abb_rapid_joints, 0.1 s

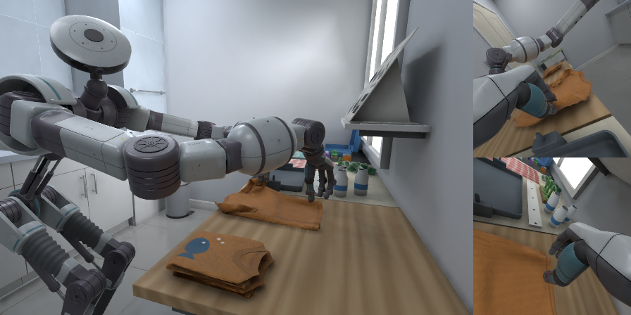R joints 112 20 -69 66 77 -62 -8, 959 23 62, 0 1 -100, 66 75 1, 45, tips 22 25 153, 30 91 154, 6 91 154. L joints 105 50 -70 83 135 -71 -77, 765 172 66, -6 -41 -91, 12 90 -42, 0, tips 19 -48 154, 30 -64 155, 6 -63 154. Torso joints 285. Base. Camera 816 -887 358, -15 97 -19, 99 15 1
T_ROB_R: MoveAbsJ [112.2,20.2,-69.0,65.8,76.6,-61.8,-8.1], vmax, fine, tool0;
T_ROB_R: g_MoveTo 44.9;
T_ROB_R: Set_thumb [21.5,25.4,153.3];
T_ROB_R: Set_index [30.0,90.5,154.4];
T_ROB_R: Set_middle [5.8,90.8,154.3];
T_ROB_L: MoveAbsJ [104.6,50.0,-69.6,82.7,135.3,-71.3,-77.0], vmax, fine, tool0;
T_ROB_L: g_MoveTo 0.0;
T_ROB_L: Set_thumb [18.7,-47.9,154.0];
T_ROB_L: Set_index [29.8,-64.3,155.4];
T_ROB_L: Set_middle [5.6,-62.9,153.5];
Set_torso [285.3];
Set_base [0.0,0.0,0.0];

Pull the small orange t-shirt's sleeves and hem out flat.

T_ROB_R: MoveAbsJ [112.8,21.7,-69.0,69.1,74.6,-62.8,-2.8], vmax, fine, tool0;
T_ROB_R: g_MoveTo 44.7;
T_ROB_R: Set_thumb [21.4,25.4,153.3];
T_ROB_R: Set_index [29.9,90.6,154.3];
T_ROB_R: Set_middle [5.8,90.9,154.3];
T_ROB_L: MoveAbsJ [104.4,50.1,-69.3,82.9,135.4,-71.1,-77.4], vmax, fine, tool0;
T_ROB_L: Set_thumb [25.4,-86.2,136.7];
T_ROB_L: Set_index [28.4,-38.0,143.3];
T_ROB_L: Set_middle [6.6,-53.1,148.8];
Set_base [0.0,-0.1,0.0];
